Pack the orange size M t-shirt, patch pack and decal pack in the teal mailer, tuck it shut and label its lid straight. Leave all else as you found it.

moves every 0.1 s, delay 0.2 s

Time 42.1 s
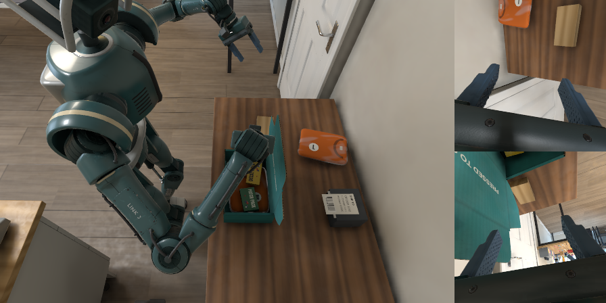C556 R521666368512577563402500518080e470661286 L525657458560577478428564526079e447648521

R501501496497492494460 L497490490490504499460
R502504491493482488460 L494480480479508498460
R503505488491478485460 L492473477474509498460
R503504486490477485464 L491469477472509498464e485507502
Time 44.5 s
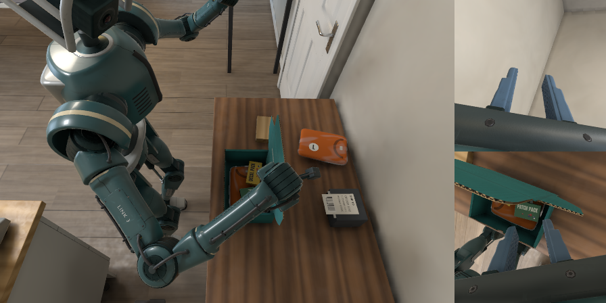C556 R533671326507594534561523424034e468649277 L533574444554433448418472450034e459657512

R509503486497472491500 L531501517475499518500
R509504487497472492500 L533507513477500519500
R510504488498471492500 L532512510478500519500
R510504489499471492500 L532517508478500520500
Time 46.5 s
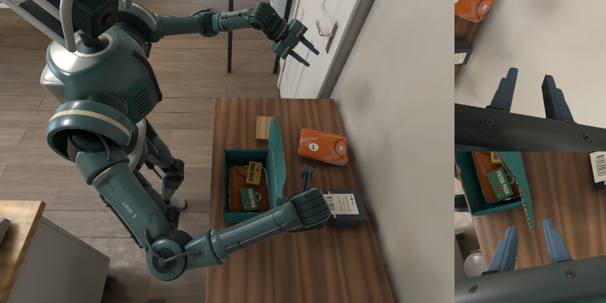C556 R542675316501594534600500498034e472647280 L571645428576559473565435539034e485649492

L472540470500514527500
L468535473501515526500
L466531477503515525500
L466527480505516524500
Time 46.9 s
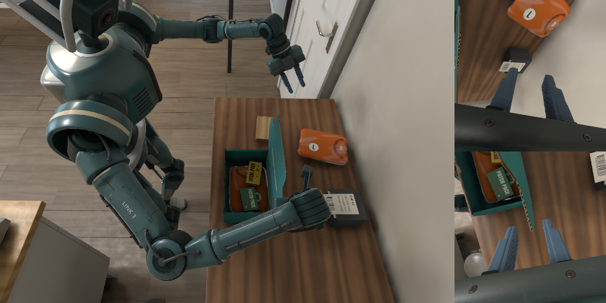C556 R542675316501594534600500498034e472647280 L558663415540583461591467524034e488650485

L468520484506516521500
L473515489506514517500
L484508495504508510500
hold
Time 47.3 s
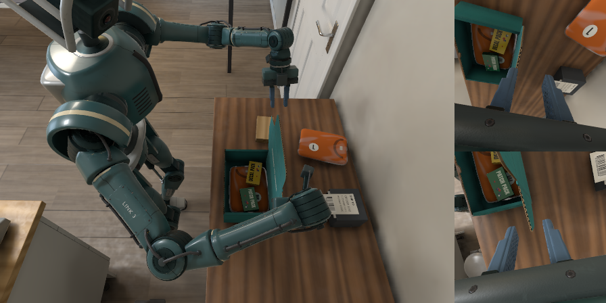C556 R542675315501594534600500498034e472647280 L545673408503593464600497500034e492650476

hold
hold
R500510503 L500510496
R500519507 L500520493
R499524509 L501524491
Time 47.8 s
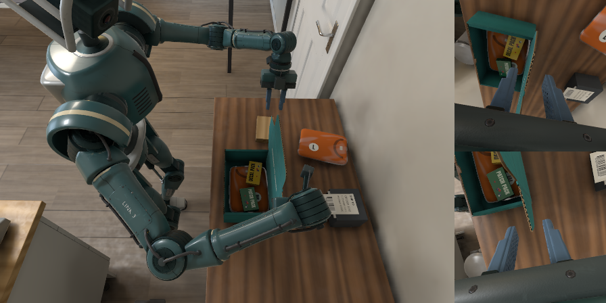C556 R542675316501594534600500498034e472648280 L543674407499594465600500498034e493651475

R499524509 L501524492
R499522508 L500523492
R499518507 L500518493
R499510504 L500511496
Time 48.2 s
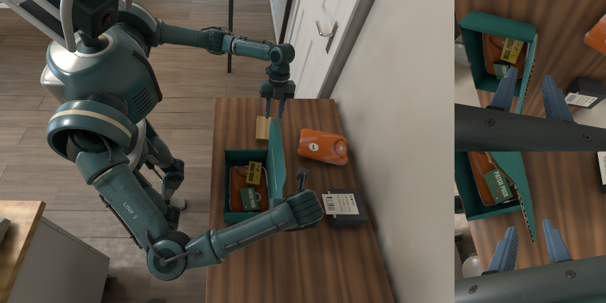C556 R541685319501594534600500498034e471652281 L543685404499594466600500498034e491655473

R500503501
hold
hold
hold
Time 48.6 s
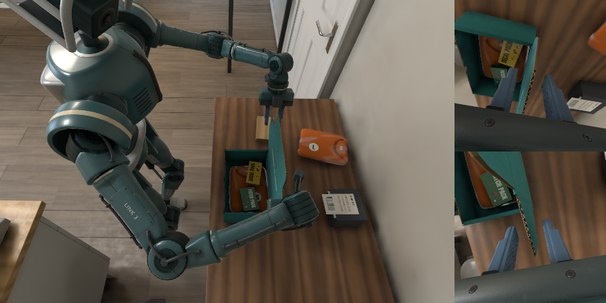C556 R541689321501594534600500498034e470654281 L543688402499594466600500498034e491657472

hold
R500500500500499500466 L500500500500500500466
hold
hold
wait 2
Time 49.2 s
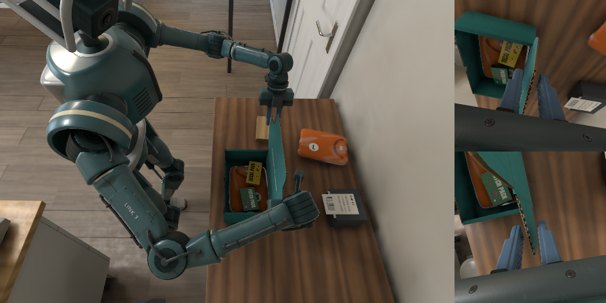C556 R541689321500594534600500498012e471654282 L543688402499594466600500498011e491657472

hold
L500500500
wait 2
R496500501500510500500e492498492 L496500499500490501500
R493500502500520500500 L493500499500480501500e495504510
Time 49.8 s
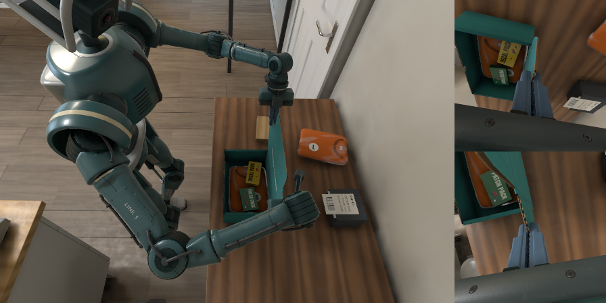C556 R541689321500594534600501498002e471653282 L544688402500594466600499498002e491657472

R491500503500524500500 L491500498500476501500
R492500503500525500500 L491500498500475501500
R493499504500525500500 L491500497500475501500
R493499505500525500500 L491500496500475502500
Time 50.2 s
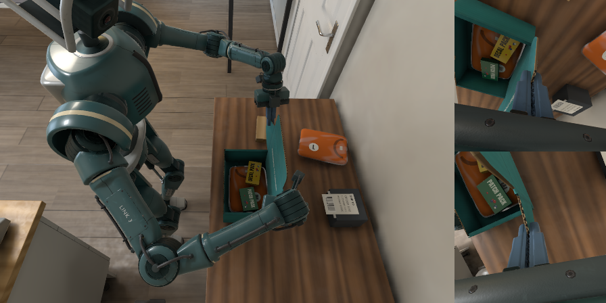C556 R538689322511594532594501466002e464654276 L540688402512594467595499531002e488659476

R493499505500525500500 L492500495500475502500
R493500506501525499500 L492500494500475502500
R494500507501524499500 L493500493500475502500
R494499507501524500500 L494500493500475502500
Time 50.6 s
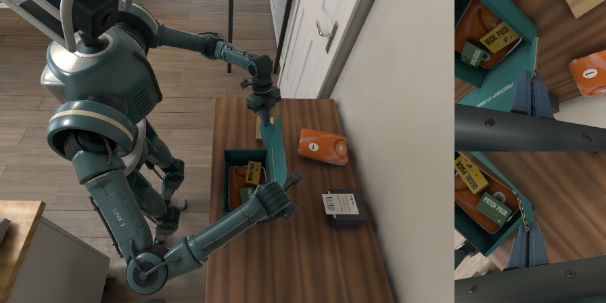C556 R535689323521594526577501437002e459654273 L537688400522594472580499560002e487662476

R495499508501525500500 L494500492500475502500
R496500508501524499500 L494501492500476502500
R497500509501524499500 L495501491500476502500
R497500509501524499500 L495501491500475502500
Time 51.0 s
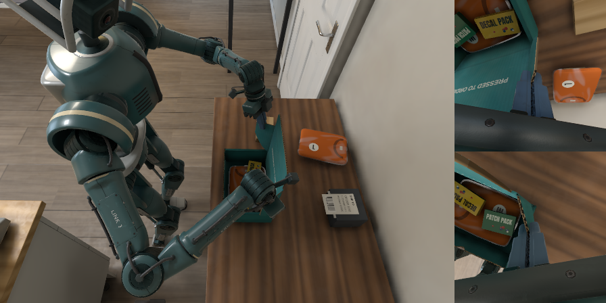C556 R532689326528594516548500413002e458656274 L535688398531593482551499586002e488665470

R496501510501524497500 L494502491499476500500
R493502510502523494500 L492503491499477497500
R490505509502520490500 L489505492498479493500
R486507507502516486500 L485508493498483489500
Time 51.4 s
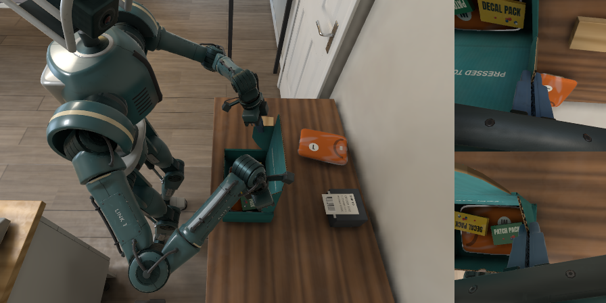C556 R530689330535593504513499401002e460659276 L533688394538592494517499599002e488667462

R482512505502511481500 L481512495498488484500
R479515503502506478500 L479516497498493481500
R478519501501502477500 L478519499499498479500e486515511
R479521500500499477500 L478520500500500479500e487513511
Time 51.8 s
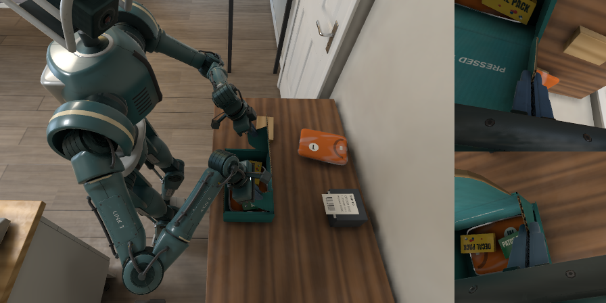C556 R524693332558582496491502400002e448663273 L526692392560580503494501600002e483674462

R481522500499498478500 L480522500501502479500e486513509
R483523499498498479500 L483523500501502480500e486512507
R485526499498497479500 L486525501502502479500e487512504
R487528499497497479500e476514506 L488527501502502479500e487513500
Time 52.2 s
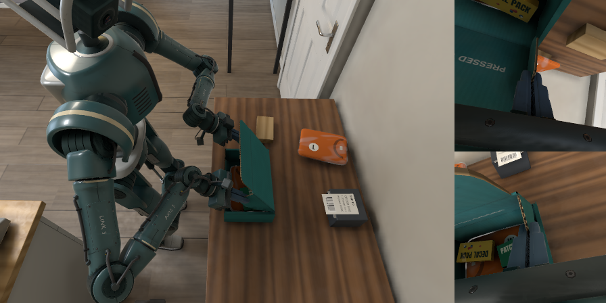C556 R515702332586551496493504400002e431664269 L516701392587550502496504600002e477679466

R489527500497498480500e482517510 L490526501502502480500e488512497
R490525500498499483500 L491523501502501483500e490511494
R494516500499499491500 L494514500501501491500
hold
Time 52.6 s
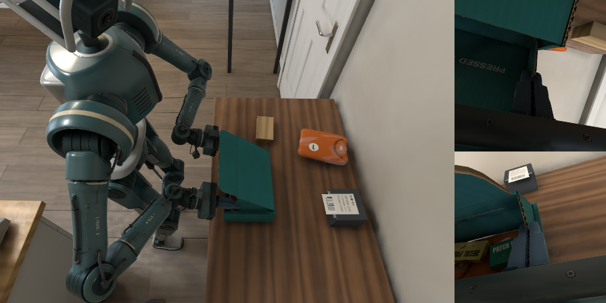C556 R510711332597522498497503400002e422672273 L512711392598522500500502600002e472685465

hold
hold
R499503500499499503518 L500502499501500502512
hold
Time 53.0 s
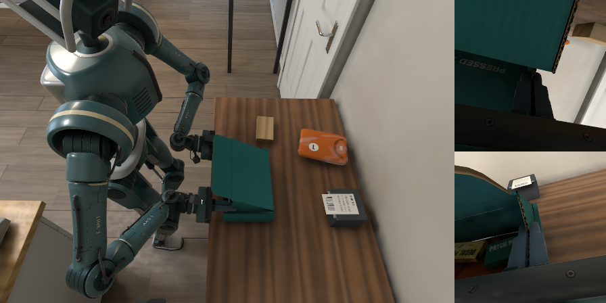C556 R509713332599516498498502400002e422673274 L511713393599515499500502600002e472685464

R500503500500500502500 L500501499
hold
hold
hold
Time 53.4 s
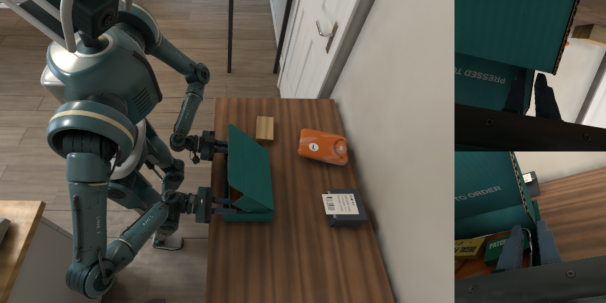C556 R509714332599517499498502400020e422673274 L511713392599517499500501600014e472686464

R499499499 L499500500
R488498500 L488498501e489507503
R476496499500500501500 L475495500500501500500e478515505
R476495490499502504500 L474492493502506501500e480513507
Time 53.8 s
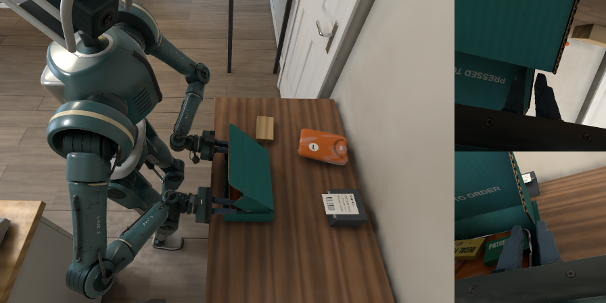C556 R507713332598518498498502400020e421672273 L509713392599517499500501600014e470687464

R487496478499506507500 L481490484504513503500
R502498467500509511500 L490488475507519505500
R513499461501511515500 L496486468510524506500
R519500462502511516500 L498483465512526506500e526478503
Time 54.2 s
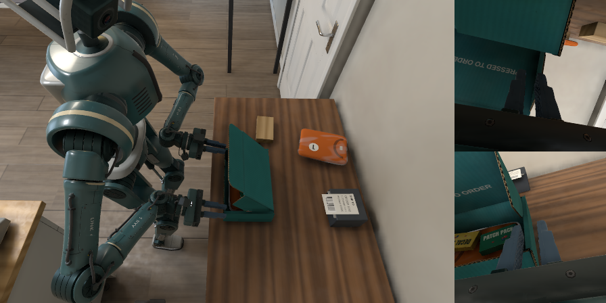C556 R501712323596528491490501400020e419663268 L500709386596522483518495598014e467688467

R522501467504511515500 L496479465513526505500e529474498
R523503474506510515500 L494476464515526503500e530473492
R524503479507509515500 L493472464516525502500e531470486
R526503484509507514500 L493468465518524502500e532465480
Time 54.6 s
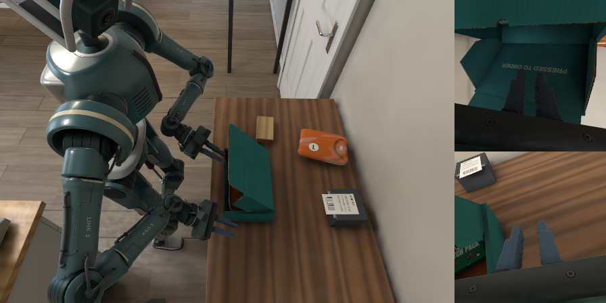C556 R510713309584550479474502403020e425655264 L498700371582536455554479581014e479678466

R527504490511506514500 L492465466519523501500e532460475
R528504496512504514500 L492463467520523499500e530455472
R529504501513502513500 L494461468520523497500e526450472
R528504506515500513500 L498462471518523496500e521449479
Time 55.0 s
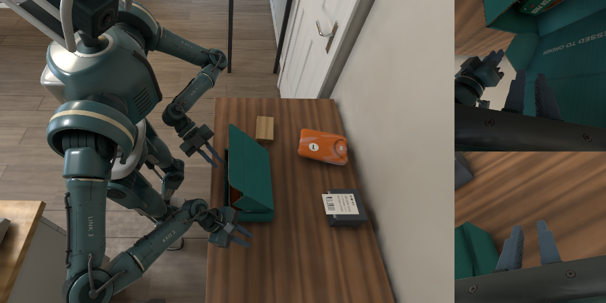C556 R522714304569569481465510407020e432655265 L495685356564551442577460549014e492661455

R528503511516497513500 L501464474515524494500e515450485
R527502516516494513500 L506472480510523493500
R526501520517492513500 L510480486506521492500
R524501524517490513500 L508489493503513495500
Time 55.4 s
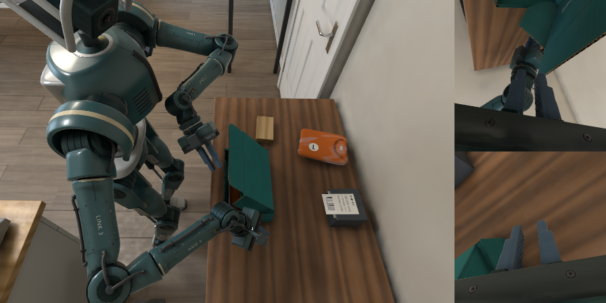C556 R535716308554584501465524410020e442658268 L496670344548560436583445510014e499640449

R522500526517487513500
R519498529517483513500
R517497531517481512500 L500501500499500500500
R514496532516479512500
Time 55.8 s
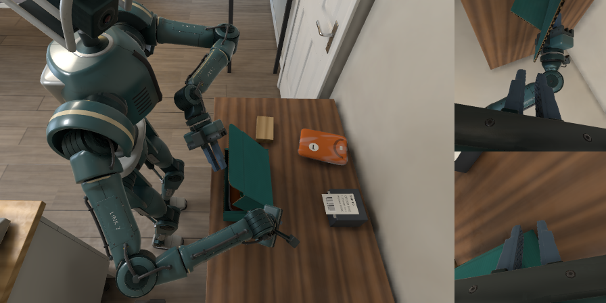C556 R544716320533588532476541412020e456663276 L498667342543560433581441499014e500636451

R510496531514479511500
R505503530510483508500
R500514529506489504500
R496520525502495502500
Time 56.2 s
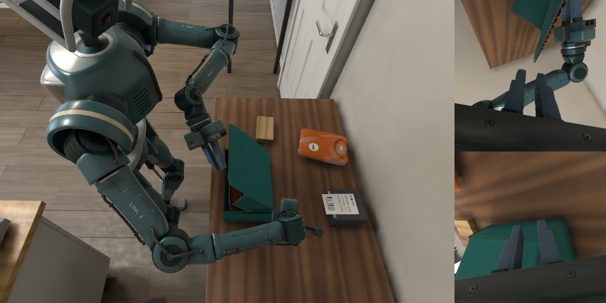C556 R549715333507582557493557418020e472665290 L498667343543560432581441499014e500637451

R493521520500498501500
R492516515
R492510511
R494505506
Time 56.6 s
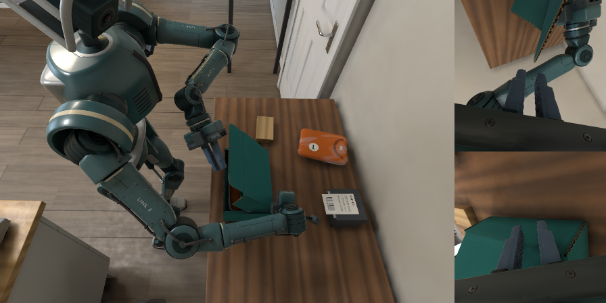C556 R547723343502581559496559419020e473669295 L498667342543560432581441499014e500637451

hold
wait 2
L500500500500500500486
hold
hold
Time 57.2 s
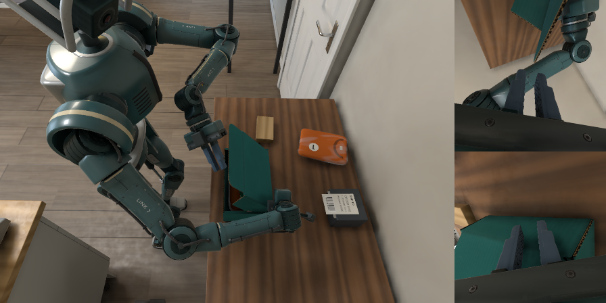C556 R545724344502581559496559419020e472670295 L498667342543560432581441499014e500637451

hold
L502501501
L507504503500500502500
L510507504
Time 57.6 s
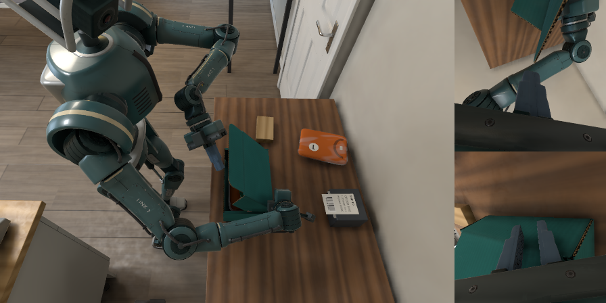C556 R545724344502581559496559419020e472670295 L498667342543560432581441499000e500637451

L510510502500501501500
L506511500
L500510500500500498500
L495509500500500496500
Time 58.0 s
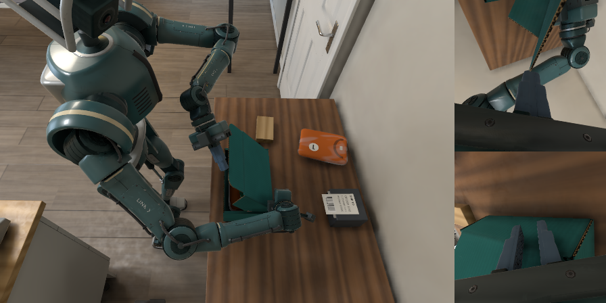C556 R545724344502581559496559419020e472670295 L502671344541561432582443499000e499639454

L493508500500500495500
L493509500500499495500
L492511500500500495500
L492513500500500494500
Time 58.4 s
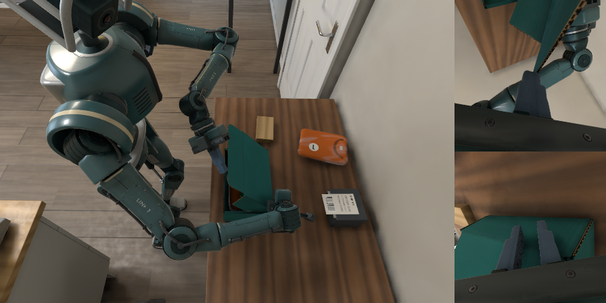C556 R545724344502581559496559419020e472670295 L500674344545558432579438499000e499642452

L492517500501499493500
L494521500501499492500
L496526500500500490500e495517494
L502530501500499489500e494518496
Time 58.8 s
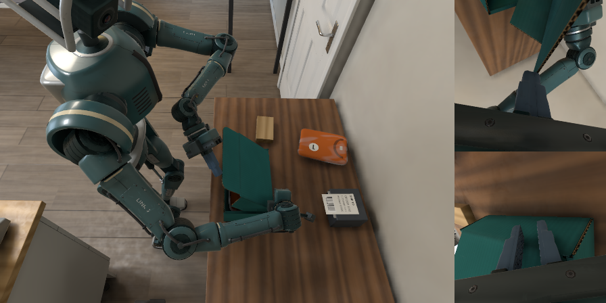C556 R545724344502581559496559419020e472670295 L495681343551552432571429499000e497648450

L509534501501498489500e493520497
R497503500 L517536501502497489500e493519498
L514529498500500489500e493516498
L515523500500500489500e494513500
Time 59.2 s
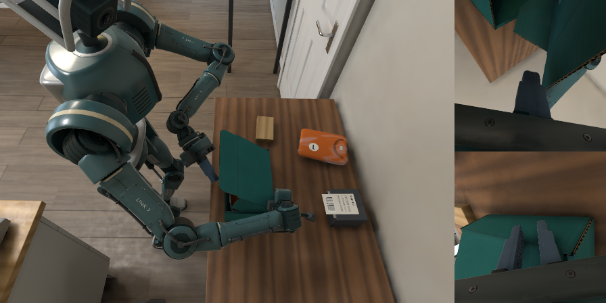C556 R545724344502581559496559419020e472670295 L496693344559544432559420499000e494656448

L516519501500500490500e496509500
L509507500500500496500e499503500
L492488500500500507500e503493501
L481472500501498515500e507484499
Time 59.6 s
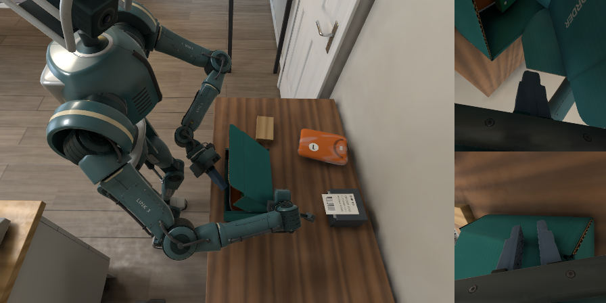C556 R545724344502581559496559419020e472670295 L503702344564535432546411499000e493660448

L480463500503496519500e509477493
L485462500506494521500
L494466500509493521500
L506470499510493517500
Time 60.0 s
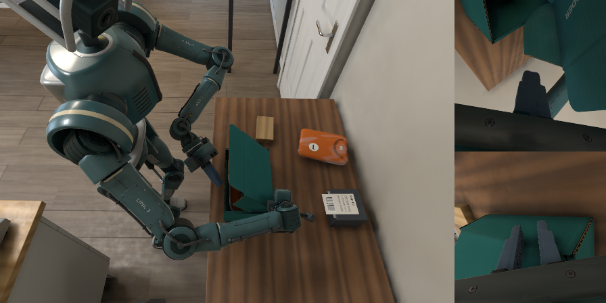C556 R545724344502581559496559419020e472670295 L496689344558550436565424500000e496651446

L521476496509493508500
L530483494508493501500
L532487495508494498500
L525491496506496497500
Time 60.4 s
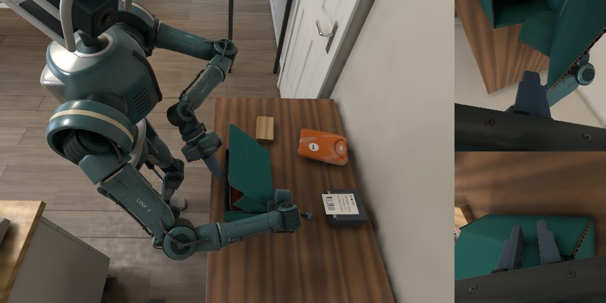C556 R545724344502581559496559419020e472670295 L501677342553569450579438499000e498642439

L512496498
hold
hold
L500500500
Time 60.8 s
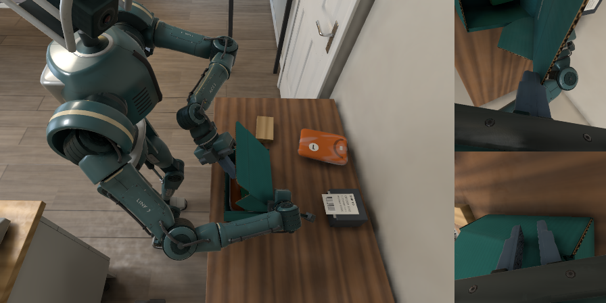C556 R545724344502581559496559419020e472670295 L509674341557570458577436498000e498638437

L496500501498501501500
L487500503494504503500
L481500506491507505500
L480498506489508506500e501509526
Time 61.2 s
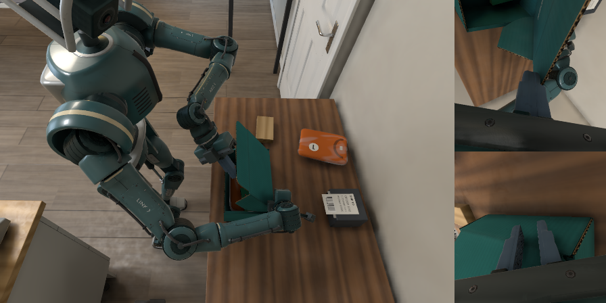C556 R545724344502581559496559419020e472670295 L508674341556570455578437499000e498640439

L484494504488508504500e500509526
L491491501489508502500
L498488500491506501500
L504486500495503500500
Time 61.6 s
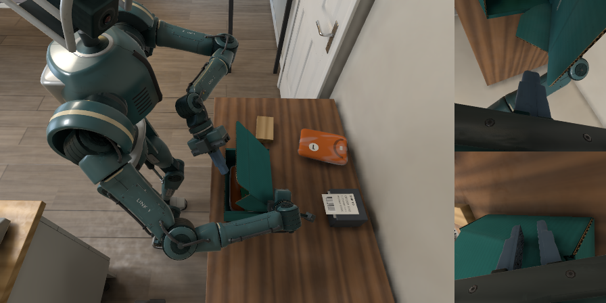C556 R545724344502581559496559419020e472670295 L500673344545565438582442499000e498644450

L506488500
hold
hold
L500500500
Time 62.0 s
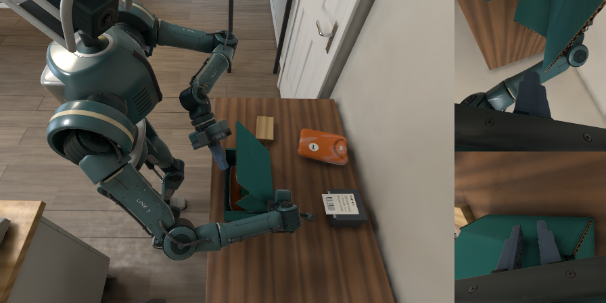C556 R545724344502581559496559419020e472670295 L501668343542561432582443499000e499643453

hold
R500500498 L504498500500500502500
R500500492 L513493500500501507500
R500500490 L518493500500501509500
L515499500500500506500
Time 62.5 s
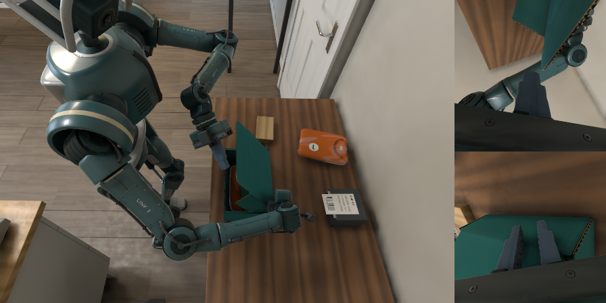C556 R545724343502581559496559419020e471670294 L503667343540562432583445499000e499642454

R500500499 L509504501500500503500
L502507501
R500500500 L498508500
L495508500500500499500
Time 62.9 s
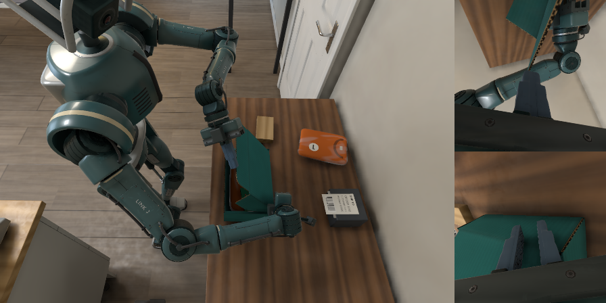C556 R545724341502581559496559419020e471670294 L508667344534565432588452499000e499642455

L493508500500500497500
L493509500500500496500
L493510500500500496500
L492512500501500496500
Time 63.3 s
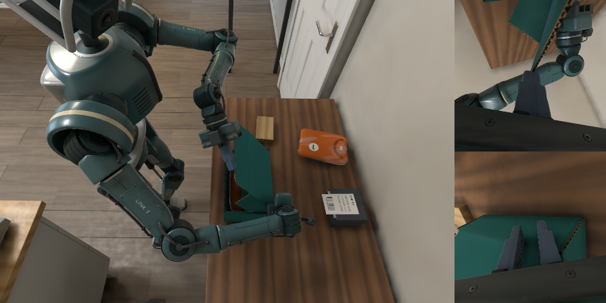C556 R545724341502581559496559419020e471670294 L506670344536564432586449498000e498644455

L492513500501499495500
L493514500500499495500
L495513500500499496500
hold
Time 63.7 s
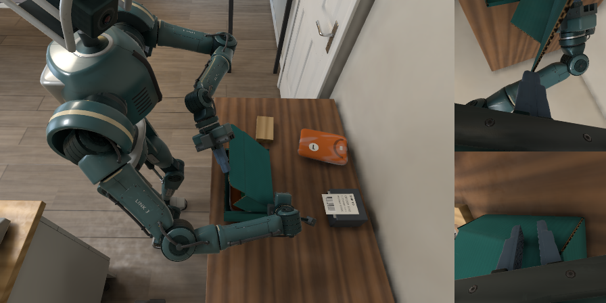C556 R545724341502581559496559419020e471670294 L501674344540561432582443498000e497648454

hold
hold
L502507500501499498500
L500510500501499495500
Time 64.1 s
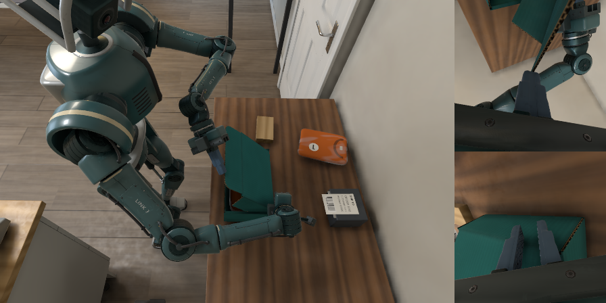C556 R545724341502581559496559419020e471670294 L500675344542559431581441499000e497649454

L500512500501499495500
L500513500501499495500
L501513500501498494500e498505496
L502512500501498495500
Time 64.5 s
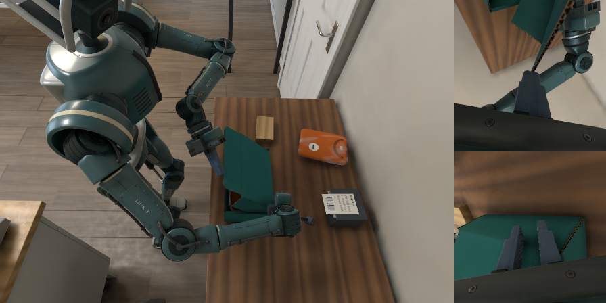C556 R545724341502581559497559419020e471670294 L498677344545556431577436499000e496652453

L504510500
hold
hold
hold
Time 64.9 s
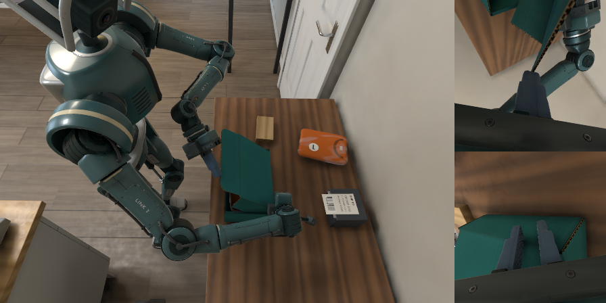C556 R545723341502581559497559419020e471669294 L496680344549553431573432499000e496653452

L507506500501498495500
L507507500501498491500
L507508500501498489500
L507508500501498489500
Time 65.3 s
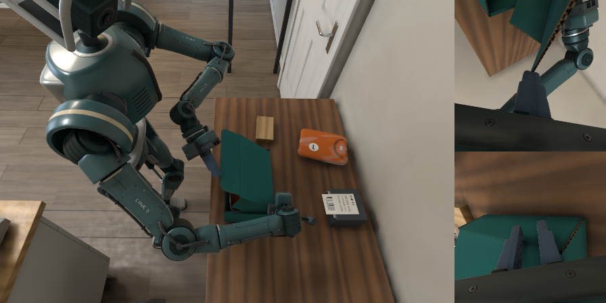C556 R545723341503581559497559419020e471669294 L496680343552550431568427499000e495654451

L507508499502498490500
L508507499502498491500
L508507500501498494500
hold
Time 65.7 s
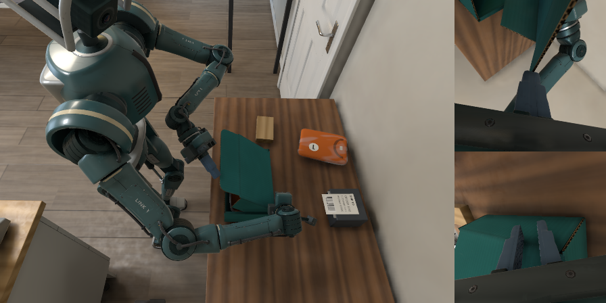C556 R546723341503581559497559419020e472669294 L495681343560540431555417499000e494656449

R498503500500501501500
hold
L508506500
L506509500
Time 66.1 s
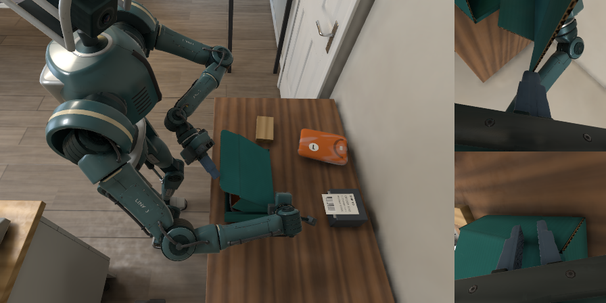C556 R546723341503581559497559419020e471669294 L495681343561539431554416500000e494657449

L504512500502498502500
L503514500
L503515499501498502500
L503516499501498502500
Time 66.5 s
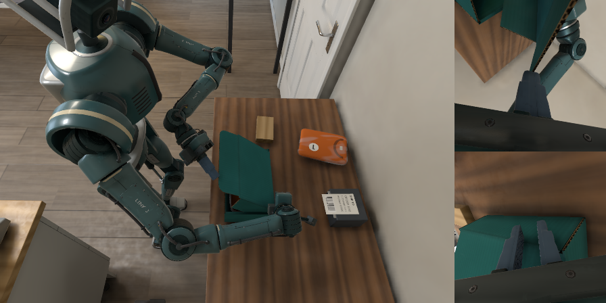C556 R546723341503581559497559419020e471669294 L493683343560541431556417500000e494658449

L504515500501499502500
L507512500
L509508500
hold
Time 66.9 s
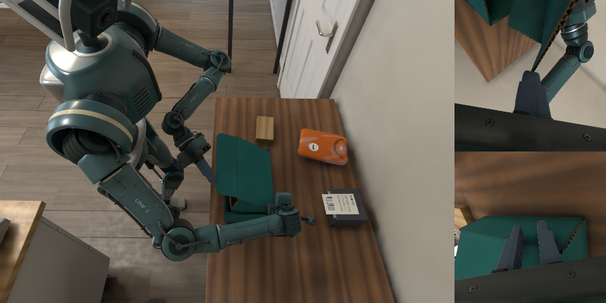C556 R546723341503581559497559419020e471669294 L492686343559541430557418500000e492661449

hold
L511508500e501498498
L511511500502497499500e501499498
L512513500
L512512499
